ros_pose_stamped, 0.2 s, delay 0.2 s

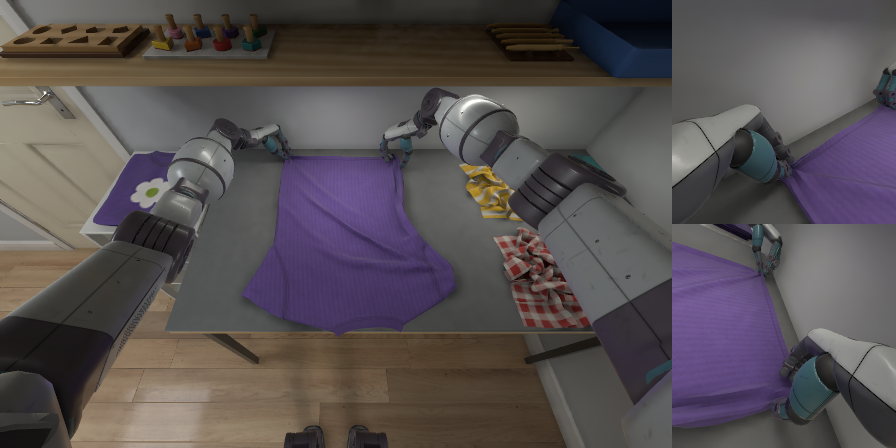R 918 -218 832, -8 -9 -99, 62 78 -12, 40, tips 21 27 153, 29 88 155, 6 88 155. L 960 187 827, 7 -49 -87, -92 30 -24, 0, tips 19 -48 154, 32 -61 155, 6 -63 156. Base. Head 0 54. Camera 155 0 1488, 58 0 -81, 0 -100 0
right_pose: {position: {x: 0.9179, y: -0.2183, z: 0.8320}, orientation: {x: -0.330, y: -0.942, z: 0.054, w: 0.021}}
right_gripper: {position: 0.0402}
right_thumb: {thumb_x: 0.0212, thumb_y: 0.0273, thumb_z: 0.1532}
right_index: {index_x: 0.0295, index_y: 0.0880, index_z: 0.1548}
right_middle: {middle_x: 0.0060, middle_y: 0.0879, middle_z: 0.1547}
left_pose: {position: {x: 0.9602, y: 0.1868, z: 0.8271}, orientation: {x: 0.547, y: -0.798, z: 0.227, w: 0.113}}
left_gripper: {position: 0.0000}
left_thumb: {thumb_x: 0.0188, thumb_y: -0.0478, thumb_z: 0.1539}
left_index: {index_x: 0.0317, index_y: -0.0611, index_z: 0.1545}
left_middle: {middle_x: 0.0061, middle_y: -0.0630, middle_z: 0.1556}
base: {forward: 0.0000, left: 0.0000, turn_left: 0.000}
head: {pan: 0.000, tilt: 0.948}

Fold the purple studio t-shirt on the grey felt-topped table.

right_pose: {position: {x: 0.9177, y: -0.2496, z: 0.8319}, orientation: {x: -0.330, y: -0.942, z: 0.055, w: 0.022}}
right_gripper: {position: 0.0401}
right_thumb: {thumb_x: 0.0212, thumb_y: 0.0274, thumb_z: 0.1532}
left_pose: {position: {x: 0.9602, y: 0.1868, z: 0.8273}, orientation: {x: 0.547, y: -0.798, z: 0.227, w: 0.113}}
left_gripper: {position: 0.0001}
left_thumb: {thumb_x: 0.0236, thumb_y: -0.0690, thumb_z: 0.1468}
left_index: {index_x: 0.0293, index_y: -0.0480, index_z: 0.1491}
left_middle: {middle_x: 0.0059, middle_y: -0.0547, middle_z: 0.1516}
base: {forward: -0.0001, left: 0.0000, turn_left: 0.000}
head: {pan: 0.000, tilt: 0.947}
